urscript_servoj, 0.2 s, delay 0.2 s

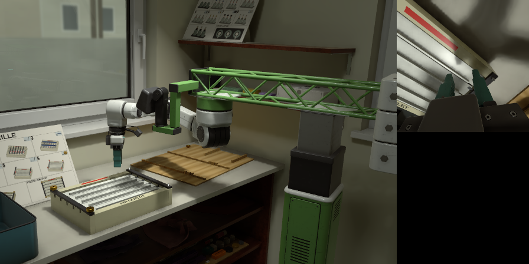R joints 31 93 -77 136 102 -97 67, 675 182 135, 0 1 -100, 62 -78 -1, 36. Torso joints 263. Base. Camera -445 1355 678, 51 -82 -25, -84 -54 3
servoj([0.5447, 1.6224, -1.3391, 2.3706, 1.7731, -1.6876, 1.1761])
rq_move(156)
set_torso([0.263])
set_base([0.000, 0.000, 0.0000])

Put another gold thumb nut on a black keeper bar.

servoj([0.8471, 1.5941, -1.3749, 2.4632, 1.7379, -1.6737, 0.8132])
set_torso([0.267])
